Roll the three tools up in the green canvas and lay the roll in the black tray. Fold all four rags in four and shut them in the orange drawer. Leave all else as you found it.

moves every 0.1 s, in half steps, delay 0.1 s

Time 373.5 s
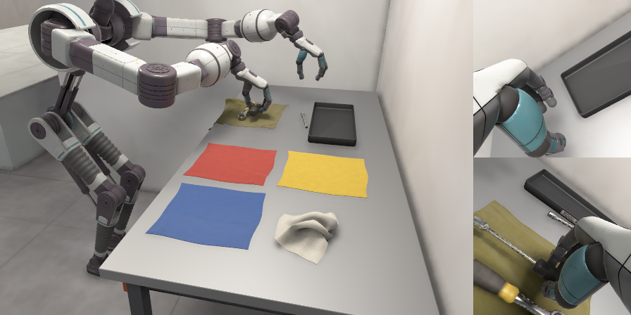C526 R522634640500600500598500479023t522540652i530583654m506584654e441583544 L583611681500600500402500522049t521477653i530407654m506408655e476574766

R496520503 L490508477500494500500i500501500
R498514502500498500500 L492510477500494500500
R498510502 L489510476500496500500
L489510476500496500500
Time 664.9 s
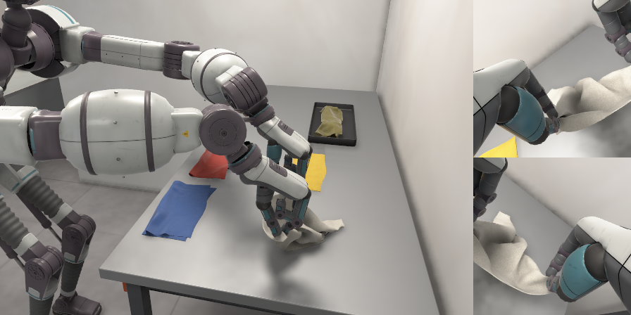C526 R524619411500600500599500489000t518550651i525566653m509556579e384561399 L533620457501600500405501531000t522449651i525432653m509445579e457569569

R491476506500506500500 L494474509
R491476506e489482494 L494474509500496500500
R491476504500504500500 L494476509
R491474506500506502500 L494476509
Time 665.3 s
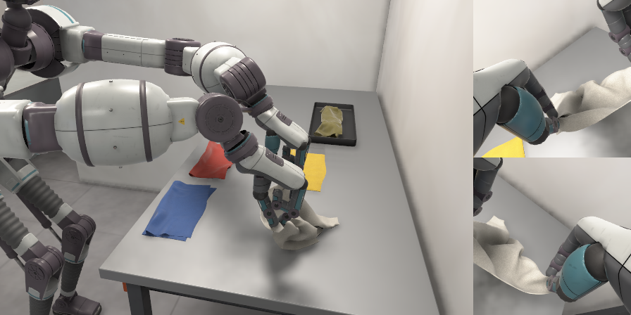C526 R522614412500600500599500486000t518550651i525566653m509556579e383559398 L531615459500600500404500529000t522449651i525432653m509445579e458567572

R489478508500506502500 L494476509502498500500
R491474508500504500500 L494476509502496500500
R491474506 L492476510
R489474506500502500500 L492476510
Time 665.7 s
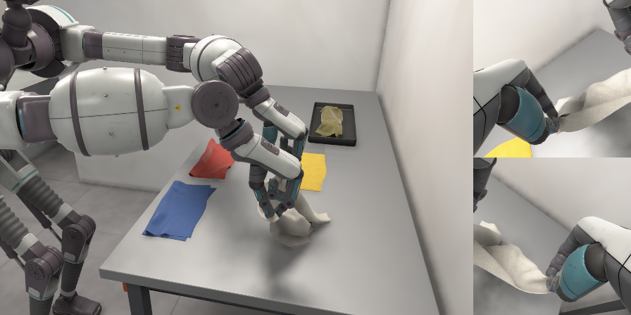C526 R520609414500600500598500482000t518550651i525566653m509556579e381556397 L530610461500600500404500527000t522449651i525432653m509445579e458565574

R489476506 L492476510
R489476506 L492476510500498502500
R489476506 L492476510
R489476506 L492476510
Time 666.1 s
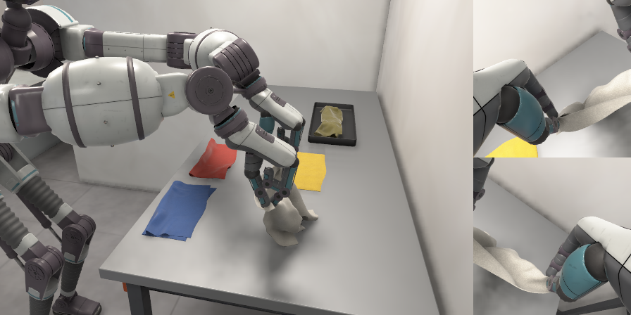C526 R518604415500600500598500481000t518550651i525566653m509556579e379554396 L528605463500600500403500526000t522449651i525432653m509445579e459562576

R489476508 L490476510
R489476508500502502500e493482497 L490474510500498500500e502482512
R489476508 L490474510e502480512
R489474508 L490474510500498500500
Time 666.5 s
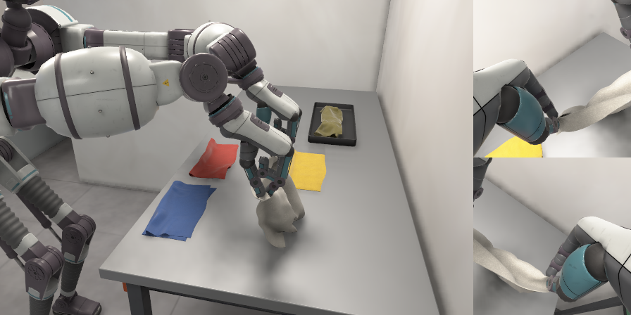C526 R515599416500600500598500481000t518550651i525566653m509556579e378552395 L526600465500600500403500525000t522449651i525432653m509445579e459560579

R488474510 L488478510
R487476508 L487476508
R487476508500502500500 L488476510
R487476508 L488476510500498500500
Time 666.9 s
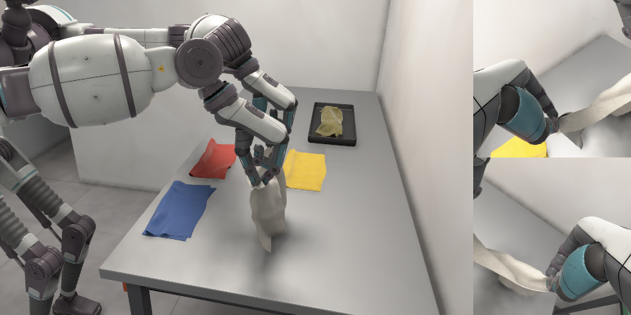C526 R513593418500600500598500480000t518550651i525566653m509556579e376549395 L524595467500600500403500524000t522449651i525432653m509445579e460557581

R488476510 L488476510
R487476508 L488474510
R488474510 L486474511500498502500
R488474510500502500500 L488474510
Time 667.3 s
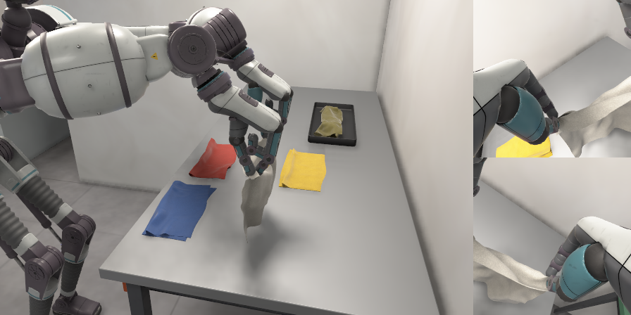C526 R510588420500600500598500480000t518550651i525566653m509556579e374547394 L521590469500600500403500523000t522449651i525432653m509445579e460555584

R486474511 L486474511
R486476511 L485476509e500480512
R486474511 L485476509502498500500
R487476508e494484499 L486476511e501486504
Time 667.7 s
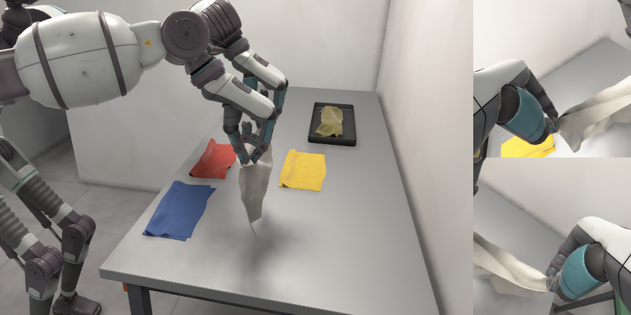C526 R508583422500600500598500479000t518550651i525566653m509556579e373546393 L518584471500600500403500523000t522449651i525432653m509445579e460552586

R491484504 L489484508e500494510
hold
L502500500
hold
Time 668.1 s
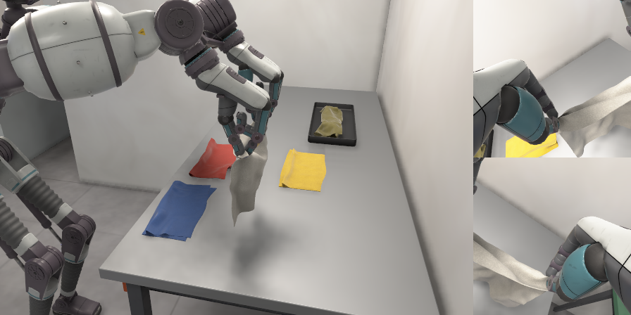C526 R505580423500600500598500479000t518550651i525566653m509556579e372544393 L516581473500600500402500522000t522449651i525432653m509445579e460550588

R502502500
hold
hold
R500500500 L498498500
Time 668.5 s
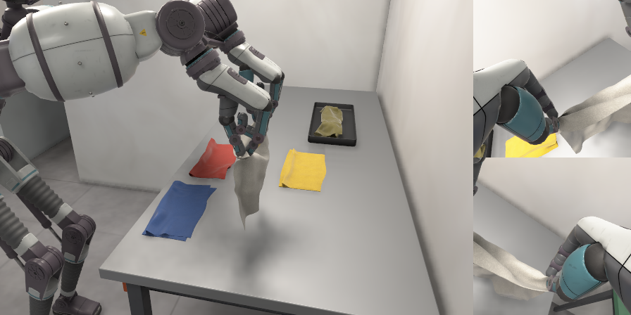C526 R506580423500600500598500479000t518550651i525566653m509556579e372544393 L516581472500600501402500522000t522449651i525432653m509445579e460550587

hold
hold
hold
hold
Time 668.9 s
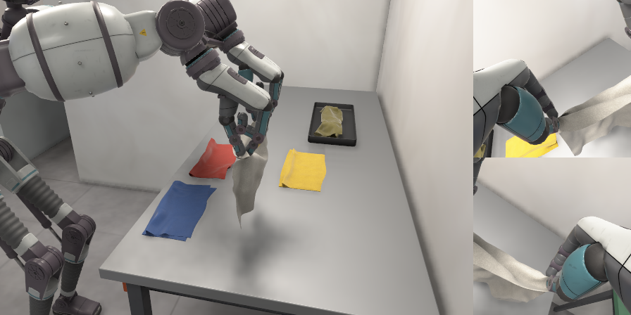C526 R506580423500600500598500479000t518550651i525566653m509556579e372544393 L516581472500600501402500522000t522449651i525432653m509445579e460550587

hold
hold
hold
hold
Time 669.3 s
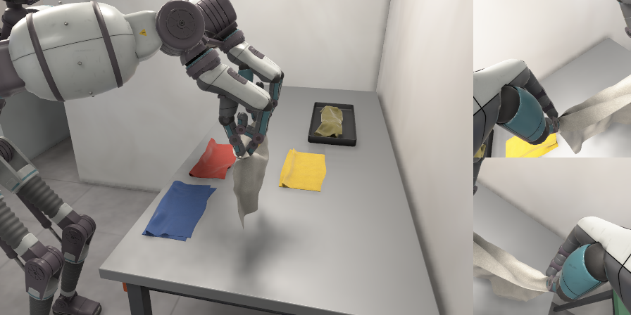C526 R506580423500600500598500479000t518550651i525566653m509556579e372544393 L516581472500600501402500522000t522449651i525432653m509445579e460550587

hold
hold
hold
hold
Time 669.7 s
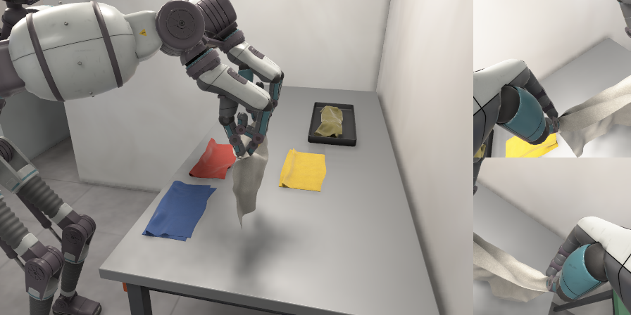C526 R506580423500600500598500479000t518550651i525566653m509556579e372544393 L516581472500600501402500522000t522449651i525432653m509445579e460550587

hold
hold
hold
hold
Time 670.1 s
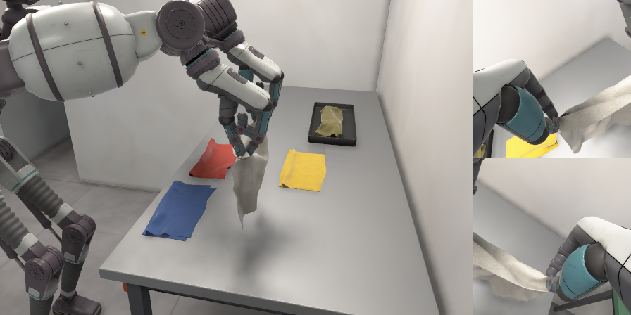C526 R506580423500600500598500479000t518550651i525566653m509556579e372544393 L516581472500600501402500522000t522449651i525432653m509445579e460550587

hold
hold
R480500504 L481500506
R461500509 L461500511
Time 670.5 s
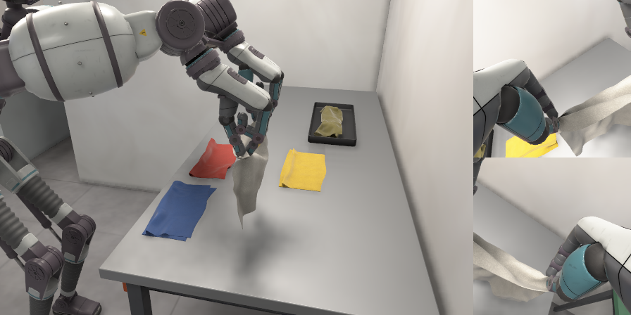C526 R506580423500600500598500479000t518550651i525566653m509556579e372544393 L516581472500600501402500522000t522449651i525432653m509445579e460550587

R451500511 L452500513t502484494
R453500511 L453500511
R459502508 L461504511
R467504506e474496489 L467506510i503518493e501500516
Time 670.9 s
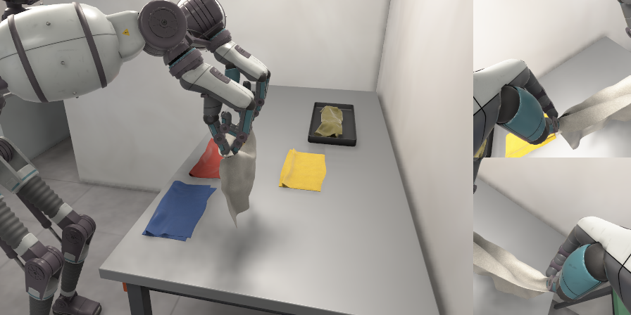C526 R497580425501600500598499479000t518550651i525566653m509556579e365545389 L507581475501600500402501522000t522449651i525432653m509445579e461551591

R470506505 L469506508e501498514
R472504505 L471504507t502483494e500498512
R474506505 L477504506e500504512
R479506506 L481504506i503516493e500500510
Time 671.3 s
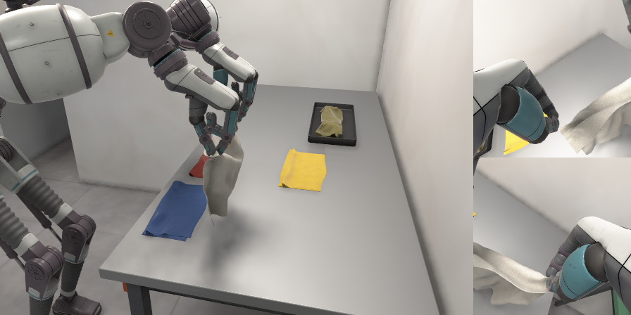C526 R491581427500600500598500479000t518550651i525566653m509556579e360545387 L501582476500600500402500522000t521447651i525435653m509445579e461552594

R484508503 L485508505t500506502i499495502m500501514
R488508502 L488506502t501502502i500499502
R492508501 L492508501t501501502
R496508501 L496506501t501498501i501504500
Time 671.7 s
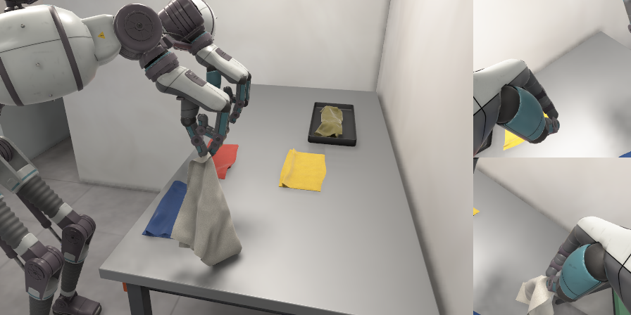C526 R487582427500600500598500479000t518550651i525566653m509556579e357545386 L497583477500600501402500522000t521450652i525431655m509446590e461552596

R500508500500500502500 L500508500t501493498i501509497m500500499
R504508499 L504508499498500502500t502483494i503518493m500500496
Lt502484494i503516494
Lt501492498i501508498m500500496
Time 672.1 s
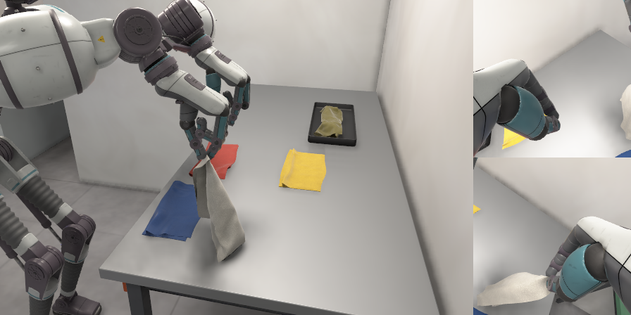C526 R487584427499600500598501479000t518550651i525566653m509556579e357546386 L497585477500600500402500522000t521449653i525435655m509446591e461553596

Lt501498499i500502499m500500496
Lt501499499i500502499m500500496
Lm500500496
Lt500497499m500500498
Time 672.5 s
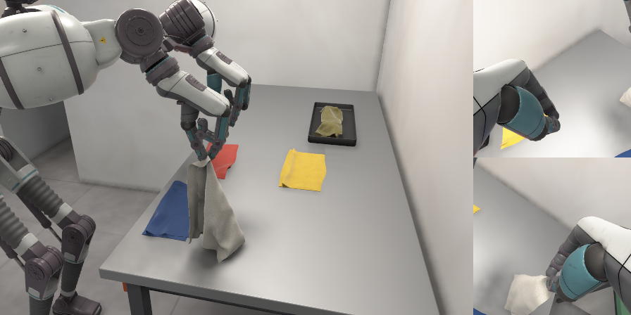C526 R487584427499600500598501479000t518550651i525566653m509556579e357546386 L497585477499600500402499522000t521450653i526434655m509446585e461553596

Lt500497499m500500501
hold
hold
hold
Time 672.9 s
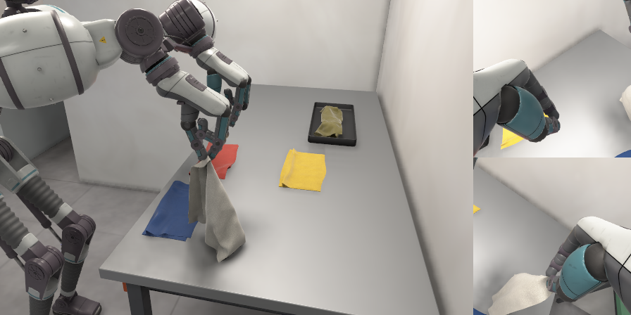C526 R487584427499600500598501479000t518550651i525566653m509556579e357546386 L497585477499600500402499522000t521450653i526434655m509446585e461553596

hold
hold
hold
hold
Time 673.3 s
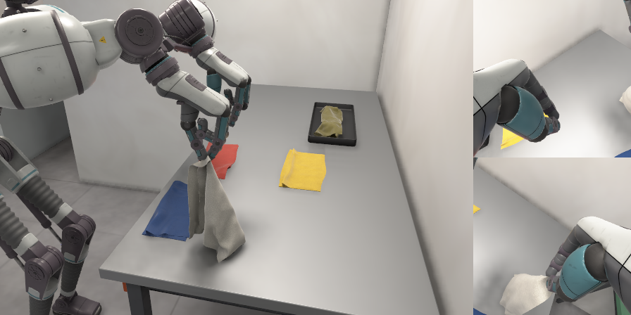C526 R487584427499600500598501479000t518550651i525566653m509556579e357546386 L497585477499600500402499522000t521450653i526434655m509446585e461553596

hold
hold
hold
hold
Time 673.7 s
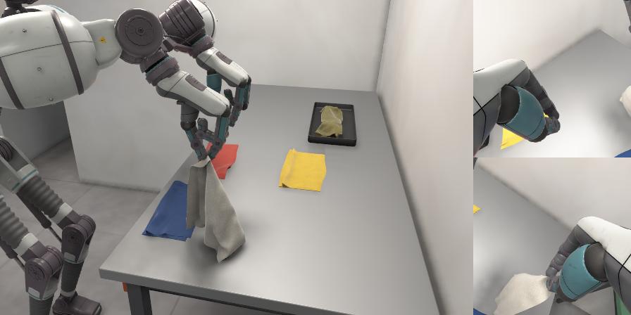C526 R487584427499600500598501479000t518550651i525566653m509556579e357546386 L497585477499600500402499522000t521450653i526434655m509446585e461553596

hold
hold
Lt500498499
hold
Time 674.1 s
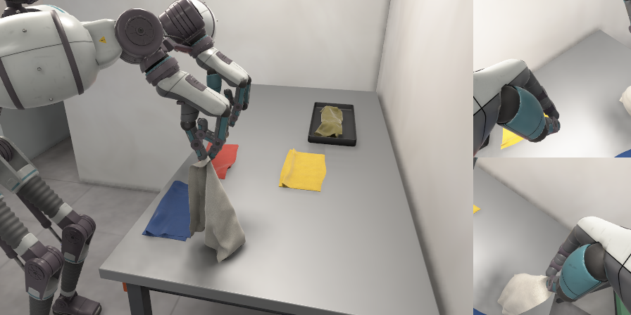C526 R487584427499600500598501479000t518550651i525566653m509556579e357546386 L497585477499600500402499522000t521450653i526434655m509446585e461553596

hold
hold
hold
hold
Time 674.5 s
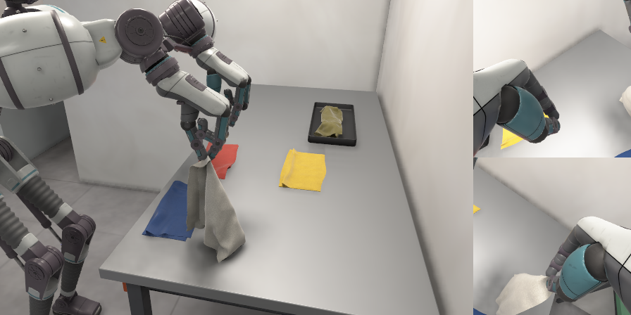C526 R487584427499600500598501479000t518550651i525566653m509556579e357546386 L497585477499600500402499522000t521451652i526434655m509446585e461553596

Lt501497499
hold
hold
hold
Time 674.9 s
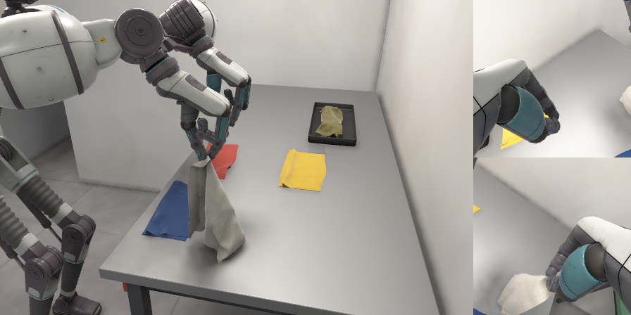C526 R487584427499600500598501479000t518550651i525566653m509556579e357546386 L497585477499600500402499522000t521451652i526434655m509446585e461553596

hold
hold
hold
hold
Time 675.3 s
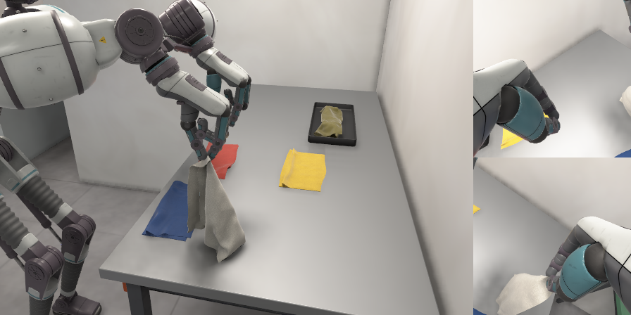C526 R487584427499600500598501479000t518550651i525566653m509556579e357546386 L497585477499600500402499522000t521451652i526434655m509446585e461553596

hold
hold
hold
hold
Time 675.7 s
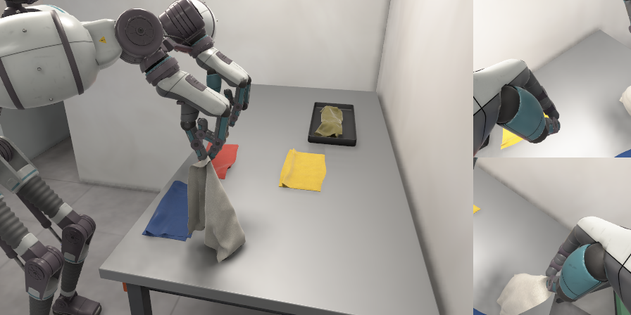C526 R487584427499600500598501479000t518550651i525566653m509556579e357546386 L497585477499600500402499522000t521451652i526434655m509446585e461553596

R500498500 L500500502
R500486500 L503502516t500499500i500501500m500500501
R502472502500502498500 L506504531t500502500i499498500m500500504
R505462503 L508504541t500507500i499492500m500500507
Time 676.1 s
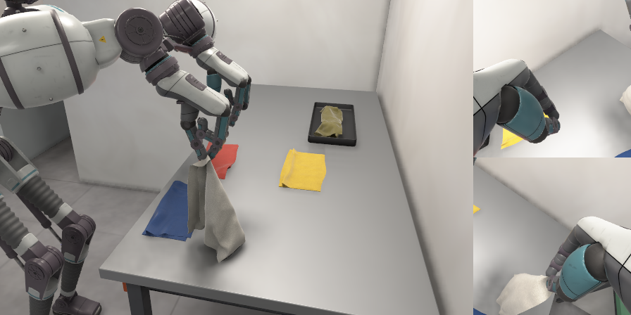C526 R487583427499600500598501479000t518550651i525566653m509556579e357545386 L497585478499600500402499522000t521451652i526434655m509446585e461553597

R505462503500502498500 L508504543t500504500i499495500m500500506
R507464503500502498500 L507504539t500505500i499494500
R506468501498504498500 L506506535t500504500i499496500
R509468502 L506504533t500506500i499494500e498498535
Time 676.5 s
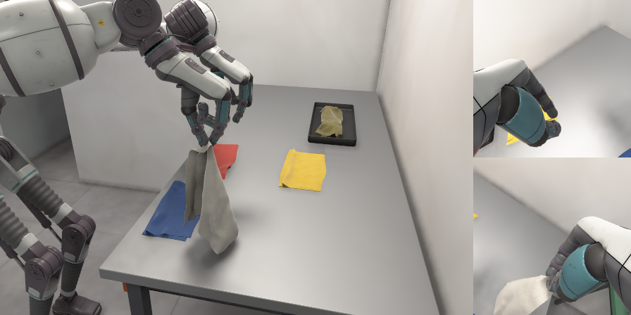C526 R488576428501600500597499477000t518550651i525566653m509556579e358543387 L499586487499600500402499522000t521456653i524428655m509446592e461555605

R511470504500502498500e509482506 L506504535t501503500i500497500
R511472506499502496500 L506502535t501505501i500496500
R511474506 L504504534500500500500t501503501
R511478506500502498500 L503506530t500505501i499496500
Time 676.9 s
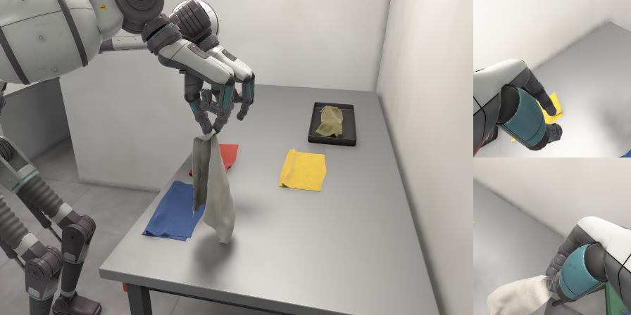C526 R490569428503600499597497475000t518550651i525566653m509556579e360540388 L500587494499600500402499522007t521461653i524423655m509446592e461555612

R515480505500504498500 L507504529t500501500i499499500
R515482505 L507504527t500504500i499496500
R516486507499502496500 L505504528t500501500i500499500
R516488507499504496500 L505504526t500504500i499496500
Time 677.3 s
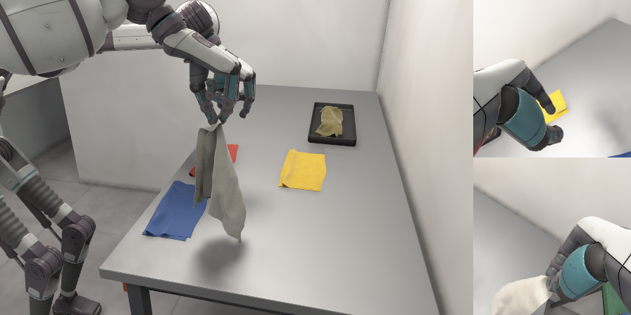C526 R493565430504600499596496474000t518550651i525566653m509556579e363539389 L501588500500600500402500522012t521465653i523419655m509446592e460557618

R520490509497504496500 L504502522t500501500i500499500
R524490510498506498500 L504502520t500504500i499496500
R529494513500506498500 L504504520t500501500i500499500
R533494514500506498500 L505506517t500504500i499496500
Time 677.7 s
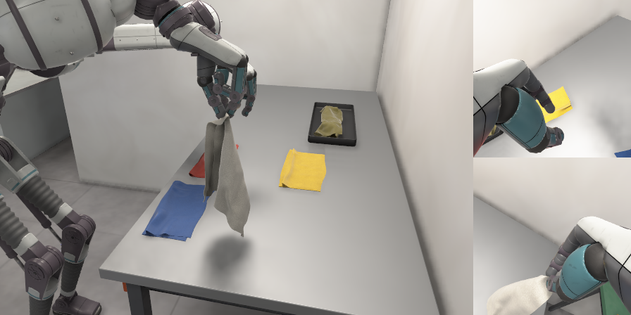C526 R497563431506600498595494471000t518550651i525566653m509556579e367537391 L502588505500600500402500522017t521468653i523416655m509446592e459558623

R537494516497504496500 L505504515t500506500i499494500
R540492517497504496500e535486522 L504502513500500498500e497496515
R542494519499506496500e539484525 L504502513
R544492520499506496500 L504502513
